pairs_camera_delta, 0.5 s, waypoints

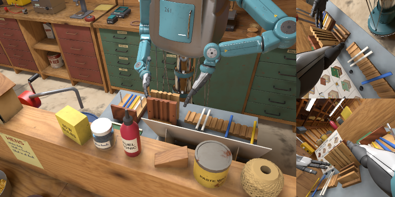R 65 -51 1185, 83 40 -39, -56 57 -60, 27, tips 55 104 74, 27 143 97, 4 149 108. L 271 8 1038, 45 88 15, 82 -35 -45, 30, tips 56 -104 74, 26 -143 97, 4 -154 102. Base. Camera 835, -6 -76 -64

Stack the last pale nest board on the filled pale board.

R: position x=+5 y=+7 z=+3 grip=+1 thumb thumb_x=+0 thumb_y=+0 thumb_z=+0 middle middle_x=+0 middle_y=+5 middle_z=-6 | L: position x=-5 y=+4 z=+6 grip=+1 thumb thumb_x=+0 thumb_y=+0 thumb_z=+0 index index_x=+0 index_y=+0 index_z=+0 middle middle_x=+0 middle_y=+0 middle_z=+0 | base forward=+0 left=+0 turn_left=+0.0
